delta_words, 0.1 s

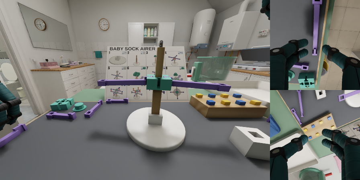R 336 -98 234, -1 100 1, -92 -1 40, 27, tips 0 -23 145, 12 22 147, -12 22 147. L -316 134 162, 0 100 0, -100 0 -3, 28, tips 0 23 145, 12 -22 147, -12 -22 146. Base. Head 0 20. Camera 210, 0 34 94, 100 0 0

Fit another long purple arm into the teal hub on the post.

R right 37 up 4 ccw 8 tipright 1 open 1t500500500i500500500m500500500 L right 0 open 1t500500500i500500500m500500500 B500500500
